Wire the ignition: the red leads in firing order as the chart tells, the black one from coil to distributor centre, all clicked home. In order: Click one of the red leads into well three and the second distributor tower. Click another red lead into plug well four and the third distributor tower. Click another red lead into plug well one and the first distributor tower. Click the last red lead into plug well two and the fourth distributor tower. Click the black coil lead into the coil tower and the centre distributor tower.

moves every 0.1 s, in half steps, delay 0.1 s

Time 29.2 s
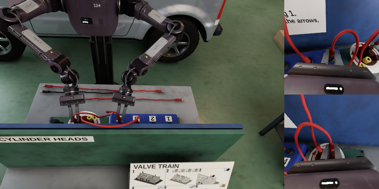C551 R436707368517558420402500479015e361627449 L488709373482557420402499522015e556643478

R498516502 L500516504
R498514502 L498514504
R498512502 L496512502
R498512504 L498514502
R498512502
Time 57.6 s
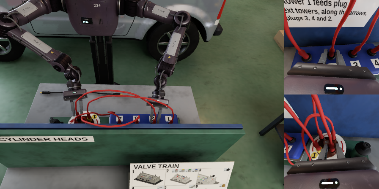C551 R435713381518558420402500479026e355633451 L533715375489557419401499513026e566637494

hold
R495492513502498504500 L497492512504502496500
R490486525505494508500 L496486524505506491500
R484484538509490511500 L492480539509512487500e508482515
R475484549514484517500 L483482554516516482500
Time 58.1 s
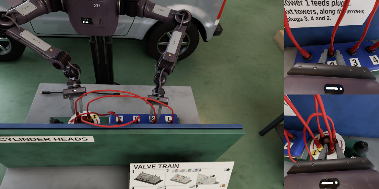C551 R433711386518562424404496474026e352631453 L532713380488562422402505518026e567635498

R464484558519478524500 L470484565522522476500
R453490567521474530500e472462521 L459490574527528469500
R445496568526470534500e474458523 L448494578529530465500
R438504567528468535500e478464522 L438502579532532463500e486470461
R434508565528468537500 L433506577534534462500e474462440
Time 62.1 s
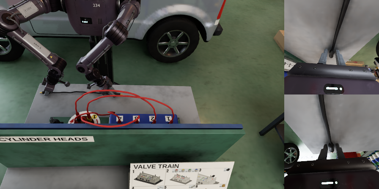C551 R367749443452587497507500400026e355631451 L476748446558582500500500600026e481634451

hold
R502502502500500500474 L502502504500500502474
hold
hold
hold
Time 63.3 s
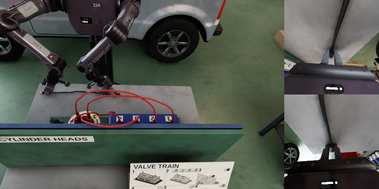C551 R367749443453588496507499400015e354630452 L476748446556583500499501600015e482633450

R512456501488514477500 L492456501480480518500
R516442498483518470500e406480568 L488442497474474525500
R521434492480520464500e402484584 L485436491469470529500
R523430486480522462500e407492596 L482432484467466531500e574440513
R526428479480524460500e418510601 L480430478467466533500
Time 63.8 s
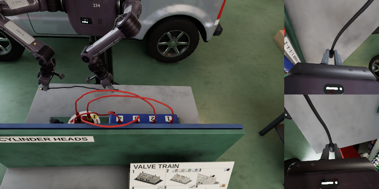C551 R371734441478597488488485402015e326626473 L473733444538592489473522594015e501617451

R526430475480526458500 L479430472465466534500
R527432471478526458500 L479432468465464534500
R527430467478524460500 L478432466465464534500
R529430467478524460500 L478432464463466534500
R532434461478524458500 L476436458463466534500e530476519
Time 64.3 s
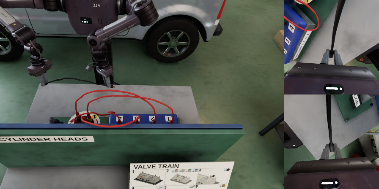C551 R377716434509595471460477411015e314630495 L467716436516594469438534571015e515608456

R533440450478524458500 L473440449465464534500e515484513
R536446438478524458500 L467448437465464534500e502492504
R541452426478524460500 L466456425465466534500e490500497
R546462417480522460500 L461466417465468532500e477510488
R547472411480522462500 L457472414467468531500e481548474
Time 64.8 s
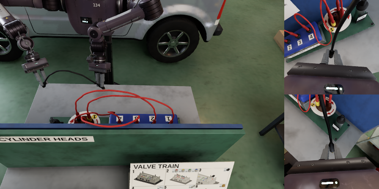C551 R387700418534578447432482429015e311633506 L458700420502581441410527533015e519604459

R542482403480522466500 L455480414469470529500e496604462
R540488399483520468500 L457490416472474525500e494626464
R537498406485516473500 L466500421478478520500e480586478
R530504419488512481500 L471504431482484516500e475552487
R525508433493508487500 L476506438485490512500e485550491
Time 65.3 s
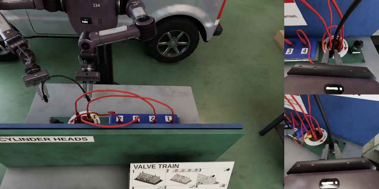C551 R399696388544553428415497447015e317632487 L445696393502562421400505501015e513628451

R523512447495504492500 L484510443491494507500e496552496
R522512462 L493510448e502546500
R519508472 L502508456e504530504
R516506480500500500500 L505506465
R513504487 L502504476
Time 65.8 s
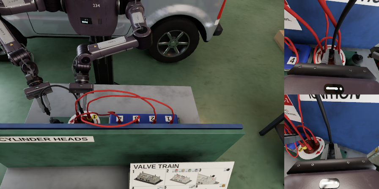C551 R404698375544549425414500449015e323633476 L442699378503557418400500496015e513638451

R507502493 L501502488500500500500
R504500498 L501500494
hold
R504498502
R504498502
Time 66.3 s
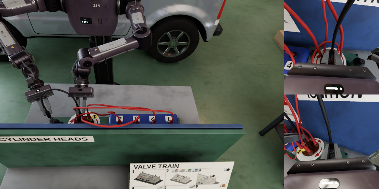C551 R405699373544549425414500449015e325634475 L442700374503557418400500496015e512638450

hold
hold
hold
hold
hold
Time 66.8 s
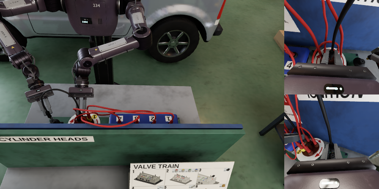C551 R405699373544549425414500449015e325634475 L442700374503557418400500496015e512638450

hold
hold
hold
hold
hold
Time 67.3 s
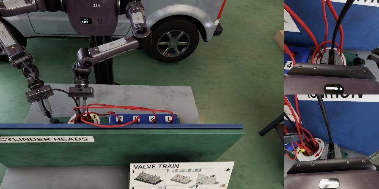C551 R405699373544549425414500449015e325634475 L442700374503557418400500496015e512638450

hold
hold
hold
hold
R502506504 L500504502
R501514506 L500508502
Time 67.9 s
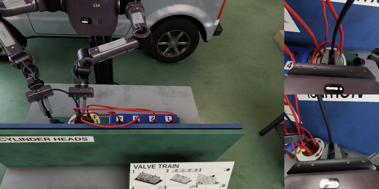C551 R405699373544549425414500449015e325634475 L442700374503557418400500496015e512638450

R500518504 L502512504
R502520502 L502512504
R502518502 L502508502
R502516502 L502506502
R502516504e509506489 L500510504
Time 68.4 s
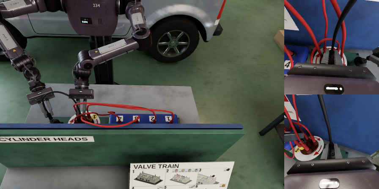C551 R405704373544549425414500449015e325636474 L442703374503557418400500496015e512639450

R502514504e509502489 L500512504
R500512502 L500512502
R502512502 L502512504
L502512504
L502510502
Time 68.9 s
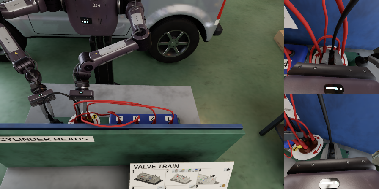C551 R405708373544548424414500449015e326637472 L442706375503556418400500496015e511640450

hold
hold
R500516504502500502500 L502518502
R500526504504500504500 L502526504504500500500
R500530504 L502530504506500501500
R499534506506500503500 L503536506508502501500e494506501
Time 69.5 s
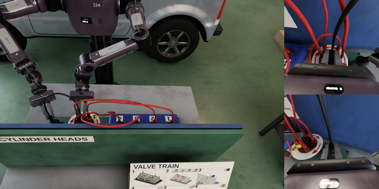C551 R405709373544548424414500450015e327638472 L442707375504556417400500495015e511641450

R499542506509500505500 L501544506510502499500
R499548506 L501546506512502499500
R499542508511498505500 L501544506
R499540506511498505500 L501540506
R500524504506498503500 L502524504508502499500
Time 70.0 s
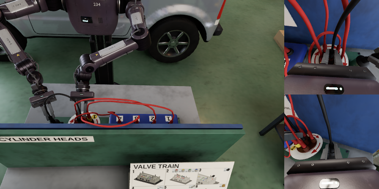C551 R405711373544548424413500450015e328639471 L442708375503556417400499495015e510641450

R502508504502500502500e500496500 L502508500504502500500
R502498502e500492500 L502498500
R502490502e500492500 L502492500502500500500
Re500496500 L502490502
hold
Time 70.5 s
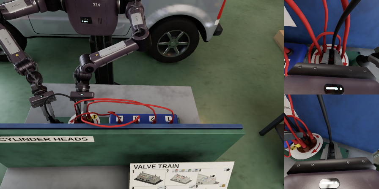C551 R405711373544549425414500450015e327638472 L442708375503558419400500496015e511640450

hold
hold
R502492504498500498511 L502494502498500500510
R500496504 L502496502496500500504
hold
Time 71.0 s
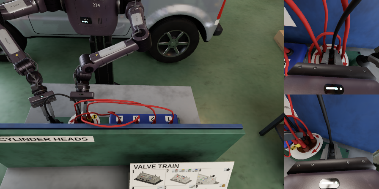C551 R405711373544549425414500450015e327638472 L442708375503558419400500496015e511640450

L502498502
hold
hold
hold
hold
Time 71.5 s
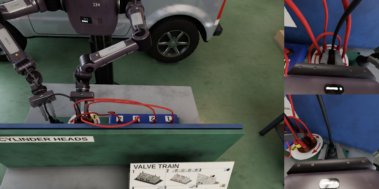C551 R405710373544548424414500450026e327638472 L442708374503557418400500496019e511640450

hold
hold
hold
R497494510 L501494512
R492488521 L500486522500500500503e506510503
R483478534 L504476536e519518506
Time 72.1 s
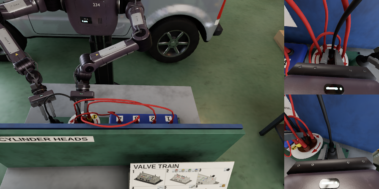C551 R404709375544548424414500450026e325638474 L441707376503557418400500496019e512641451

R476472545500498502508 L509466547500502500513e529524511
R469468551 L516462559500506500500e541516512
R466466558500498500522 L527458566500508498518e548512515
R470464561498496500500 L541458570500512498500e561504524
R471472555500494500526 L545468564500514500519e569488525
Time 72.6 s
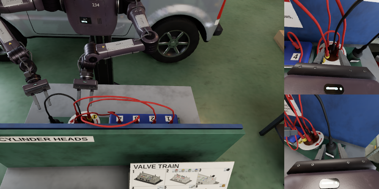C551 R395701389545548425415500448048e315635491 L446697392497557418400500504048e526645455

R472484545500494500500 L545480552500516500500
R474488539500494500513 L542486542500518500513
R479492534 L538490536500516500500
R485492528500496500505 L531490533500512500505
R490494521 L523492526500508500500
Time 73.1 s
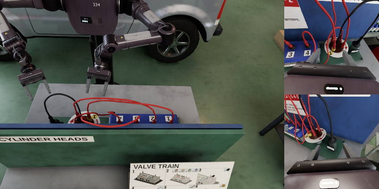C551 R388698399549549428417500444080e311635506 L457693403485557419402500519080e545639467

R493496515500498500500 L514494517500506500500
L509498507
R500498502
L500498502
hold
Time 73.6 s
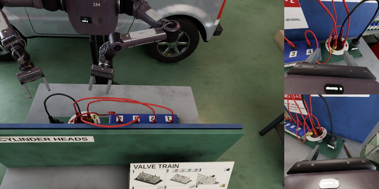C551 R387698401550549428418500443080e310636508 L459693405483557420402500521080e548638469

hold
hold
hold
hold
hold
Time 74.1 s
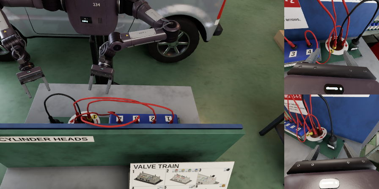C551 R387697401550549428418500443080e310636508 L459693405483557420402500521080e548638469

hold
hold
hold
hold
hold
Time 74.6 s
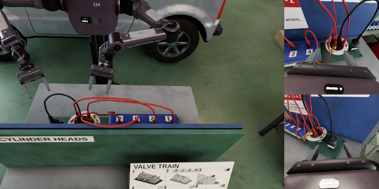C551 R387697401550549428418500443080e310636508 L459693405483557420402500521080e548638469

done
